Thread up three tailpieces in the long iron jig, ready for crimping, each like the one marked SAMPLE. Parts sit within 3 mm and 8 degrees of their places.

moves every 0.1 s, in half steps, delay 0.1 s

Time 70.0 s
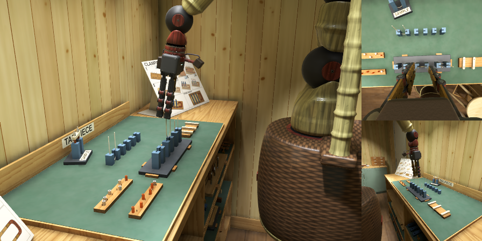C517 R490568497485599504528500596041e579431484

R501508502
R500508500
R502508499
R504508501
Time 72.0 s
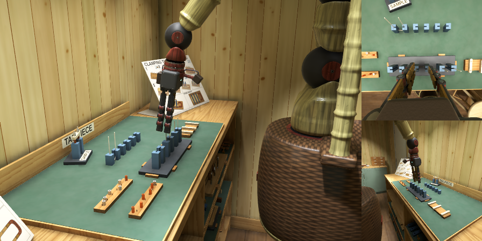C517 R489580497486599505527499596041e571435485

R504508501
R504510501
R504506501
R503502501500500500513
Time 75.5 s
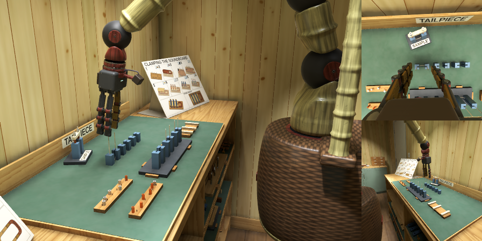C517 R445578488485599505528500596057e542448483

R503510501
R501526502
R501534502501500497500
R500528500501500497477
R500516500
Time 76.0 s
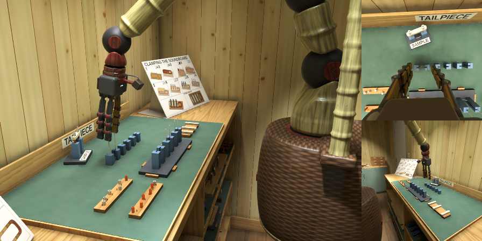C517 R445582488485599505528500596057e539451483

R503506501
hold
hold
hold
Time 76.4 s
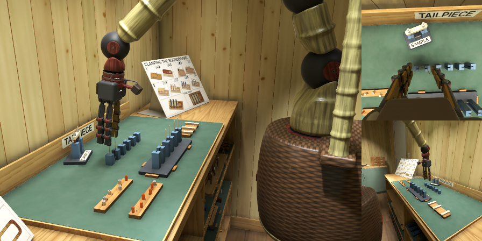C517 R444586488487599505528499596057e538452483

hold
hold
hold
hold
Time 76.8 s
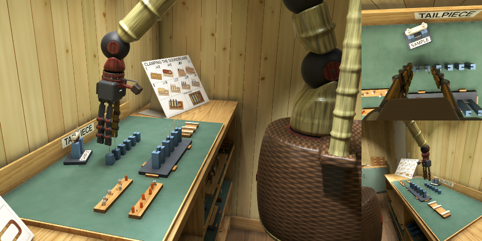C517 R444586488487599505528499596051e538452483

hold
hold
R504480501
R504462501
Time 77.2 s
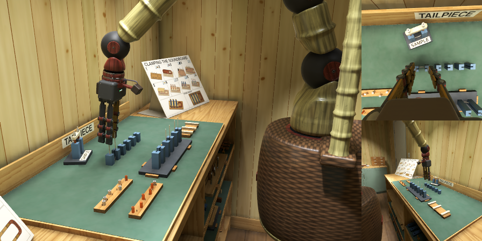C517 R445586488486599505528499596041e538452483

R506444500500500500490
R518440496
R542444486
R570452475500500500500
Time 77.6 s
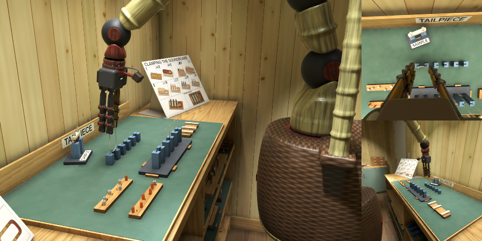C517 R446575487486599505528499596041e542448482

R591456468
R600458465
R604466464498500501500
R602472464
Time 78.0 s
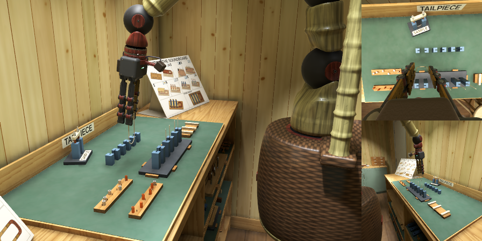C517 R462568482485599505528499596041e558438480

R592486468
R575500473
R548514484
R523518493
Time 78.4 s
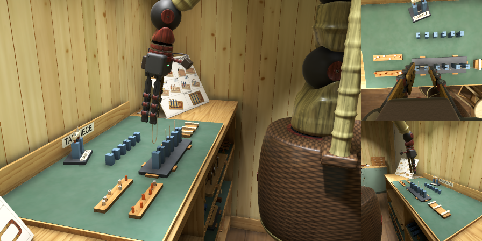C517 R481566474484599505528500596041e573432478

R508514499
hold
R504498501
hold
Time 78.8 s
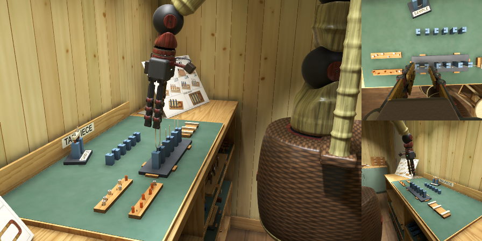C517 R482568474485599505528500596041e574433478

hold
hold
hold
hold
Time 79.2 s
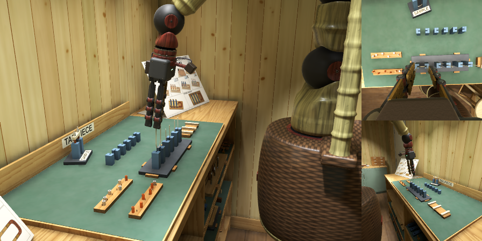C517 R483568474485599505528500596041e574433478

hold
hold
R503500501499498498500
R501506502499496496500
R499510503
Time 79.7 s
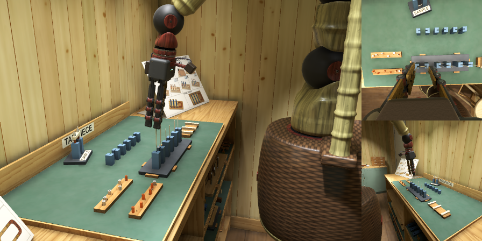C517 R483569474486599504528500596041e573433478

R501510502
R503508501500498500500
R504508501
R503508501
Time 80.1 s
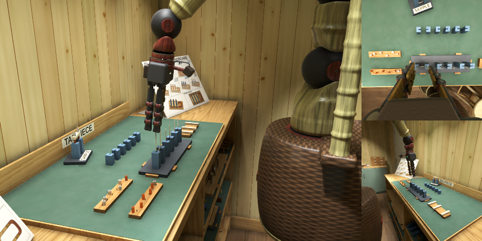C517 R482571474487599504526500597041e571434478

R503508501
R503508501
R503508501
R503510501
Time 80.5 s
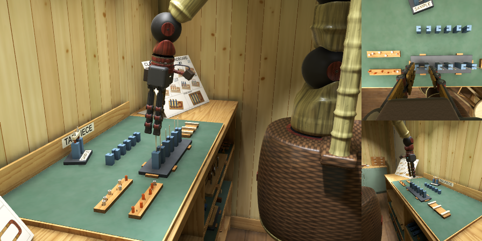C517 R482574474487599504526500597041e569435478

R503508501
R503508501
R504508501
R504510501
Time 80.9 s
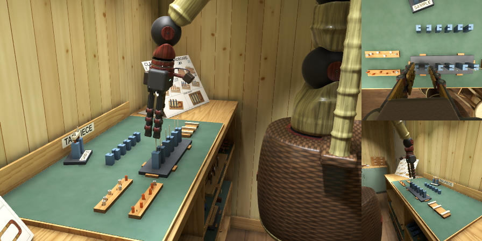C517 R482576474487599504526500597041e568436478

R504510501
R503510501
R503508501
R503508501
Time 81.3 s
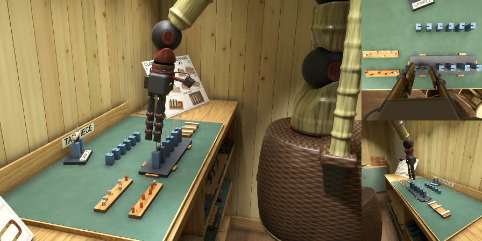C517 R482579474487599504526500597041e566436478

R503508501
R503510501
R503508501
R503508501
